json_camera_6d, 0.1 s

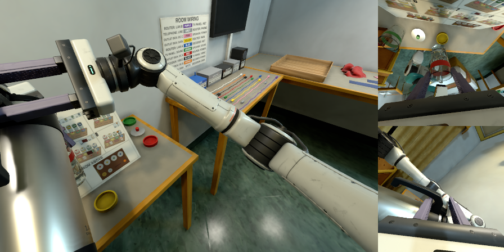R -295 -35 216, -83 34 -45, -43 -89 13, 50. L -325 65 384, 57 78 27, 42 -55 72, 67. Base. Head -14 38. Camera 548, 0 -79 -61
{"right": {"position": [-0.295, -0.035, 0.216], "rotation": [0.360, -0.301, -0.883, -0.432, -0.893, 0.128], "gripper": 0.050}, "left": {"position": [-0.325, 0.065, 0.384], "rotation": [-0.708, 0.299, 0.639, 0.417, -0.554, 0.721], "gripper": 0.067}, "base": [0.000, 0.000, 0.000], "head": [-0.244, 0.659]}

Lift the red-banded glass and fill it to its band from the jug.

{"right": {"position": [-0.294, -0.037, 0.214], "rotation": [0.345, -0.339, -0.875, -0.444, -0.880, 0.166], "gripper": 0.039}, "left": {"position": [-0.324, 0.064, 0.383], "rotation": [-0.708, 0.300, 0.639, 0.417, -0.553, 0.721], "gripper": 0.057}, "base": [0.000, 0.000, 0.000], "head": [-0.244, 0.659]}
